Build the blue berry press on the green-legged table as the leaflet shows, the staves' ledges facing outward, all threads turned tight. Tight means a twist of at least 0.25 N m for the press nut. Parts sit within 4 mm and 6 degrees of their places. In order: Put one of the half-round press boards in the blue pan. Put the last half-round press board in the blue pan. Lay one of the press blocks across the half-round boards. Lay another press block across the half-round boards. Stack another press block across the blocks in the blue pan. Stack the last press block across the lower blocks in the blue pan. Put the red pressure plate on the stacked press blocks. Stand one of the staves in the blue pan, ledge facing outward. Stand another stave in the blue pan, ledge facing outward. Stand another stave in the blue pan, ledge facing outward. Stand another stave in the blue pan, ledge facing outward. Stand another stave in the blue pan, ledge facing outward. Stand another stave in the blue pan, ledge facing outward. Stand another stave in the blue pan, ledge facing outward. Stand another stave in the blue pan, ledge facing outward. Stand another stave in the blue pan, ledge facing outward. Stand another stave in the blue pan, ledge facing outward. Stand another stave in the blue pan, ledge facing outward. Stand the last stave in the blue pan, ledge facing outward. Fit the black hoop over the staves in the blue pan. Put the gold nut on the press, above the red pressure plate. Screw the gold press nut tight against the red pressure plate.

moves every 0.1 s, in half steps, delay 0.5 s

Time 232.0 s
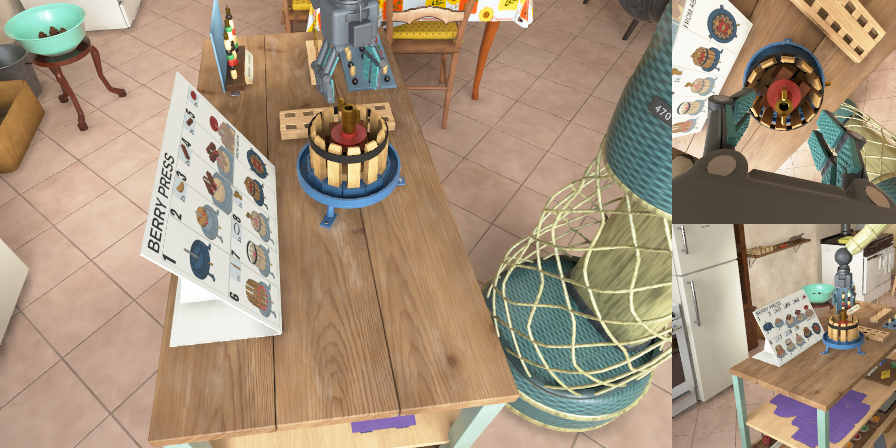C551 R504617426501600500590499543080e571489497

R501496498
R501498498
hold
hold
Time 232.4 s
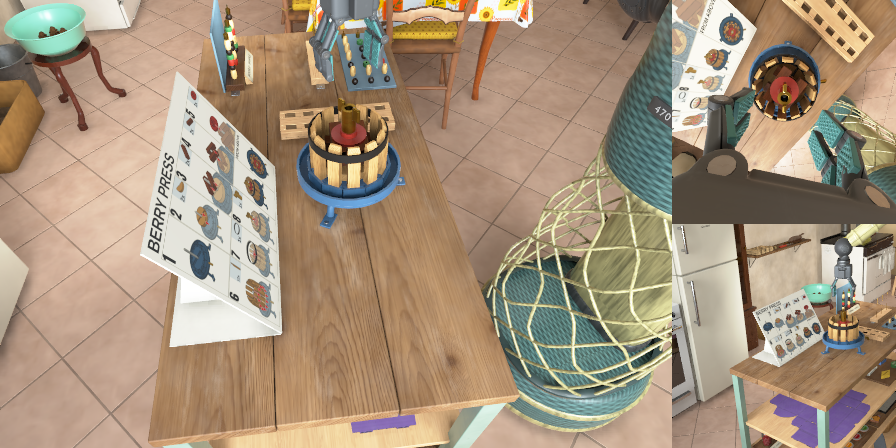C551 R504608426501600500590499543080e575487500

hold
hold
hold
hold
